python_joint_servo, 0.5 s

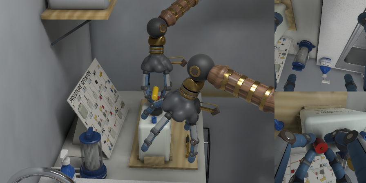R joints 0 75 -107 71 94 -57 -1, 616 232 213, -13 26 -96, 36 91 20, 35, tips 0 -28 179, 27 -1 179, 0 27 179, -27 0 179. L joints -48 -51 69 132 44 -81 -10, 403 542 268, 36 5 -93, -91 23 -35, 195, tips 0 110 179, 110 0 179, 0 -110 179, -110 0 179. Torso joints 637. Base. Camera -190 1672 1084, 47 -76 -45, -86 -52 -3
right.servo_j([0.006, 1.315, -1.876, 1.243, 1.649, -0.991, -0.024])
right.gripper.move(0.035)
right.move_thumb(0.000, -0.028, 0.179)
right.move_index(0.027, -0.001, 0.179)
right.move_middle(0.000, 0.027, 0.179)
right.move_ring(-0.027, 0.000, 0.179)
left.servo_j([-0.846, -0.884, 1.207, 2.306, 0.767, -1.420, -0.170])
left.gripper.move(0.195)
left.move_thumb(0.000, 0.110, 0.179)
left.move_index(0.110, 0.000, 0.179)
left.move_middle(0.000, -0.110, 0.179)
left.move_ring(-0.110, 0.000, 0.179)
torso.move(0.637)
base.move(0.000, 0.000, 0.000)

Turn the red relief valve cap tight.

right.servo_j([-0.071, 1.270, -1.789, 1.046, 1.764, -1.167, -0.660])
right.gripper.move(0.037)
right.move_thumb(0.000, -0.028, 0.178)
right.move_index(0.028, 0.000, 0.179)
right.move_middle(0.000, 0.028, 0.179)
right.move_ring(-0.028, 0.000, 0.179)
left.servo_j([-0.846, -0.884, 1.206, 2.306, 0.765, -1.421, -0.170])
